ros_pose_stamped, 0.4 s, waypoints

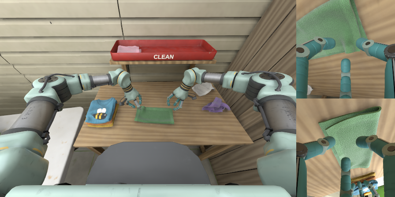R 528 -175 89, -16 30 -94, -68 65 33, 39, tips 0 -27 146, 24 14 146, -24 14 146. L 526 72 91, -9 -30 -95, 1 95 -30, 39, tips 0 28 146, 24 -14 147, -24 -14 147. Base. Head 0 48. Camera 106 -1 638, 66 0 -75, 0 -100 0
right_pose: {position: {x: 0.5283, y: -0.1748, z: 0.0892}, orientation: {x: 0.377, y: -0.909, z: -0.174, w: 0.018}}
right_gripper: {position: 0.0391}
right_thumb: {thumb_x: 0.0000, thumb_y: -0.0275, thumb_z: 0.1465}
right_index: {index_x: 0.0238, index_y: 0.0140, index_z: 0.1464}
right_middle: {middle_x: -0.0236, middle_y: 0.0140, middle_z: 0.1461}
left_pose: {position: {x: 0.5264, y: 0.0723, z: 0.0906}, orientation: {x: -0.011, y: -0.987, z: 0.152, w: 0.043}}
left_gripper: {position: 0.0390}
left_thumb: {thumb_x: 0.0000, thumb_y: 0.0277, thumb_z: 0.1463}
left_index: {index_x: 0.0236, index_y: -0.0137, index_z: 0.1466}
left_middle: {middle_x: -0.0239, middle_y: -0.0135, middle_z: 0.1467}
base: {forward: 0.0000, left: 0.0000, turn_left: 0.000}
head: {pan: 0.000, tilt: 0.838}

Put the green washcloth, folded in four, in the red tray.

right_pose: {position: {x: 0.5410, y: -0.1503, z: 0.1140}, orientation: {x: 0.507, y: -0.855, z: -0.105, w: -0.018}}
right_gripper: {position: 0.0443}
right_thumb: {thumb_x: 0.0000, thumb_y: -0.0297, thumb_z: 0.1465}
right_index: {index_x: 0.0256, index_y: 0.0155, index_z: 0.1464}
right_middle: {middle_x: -0.0259, middle_y: 0.0152, middle_z: 0.1462}
left_pose: {position: {x: 0.4882, y: 0.0511, z: 0.1154}, orientation: {x: -0.128, y: -0.984, z: 0.096, w: -0.073}}
left_gripper: {position: 0.0445}
left_thumb: {thumb_x: 0.0000, thumb_y: 0.0299, thumb_z: 0.1463}
left_index: {index_x: 0.0262, index_y: -0.0150, index_z: 0.1466}
left_middle: {middle_x: -0.0261, middle_y: -0.0146, middle_z: 0.1467}
base: {forward: 0.0000, left: 0.0002, turn_left: 0.000}
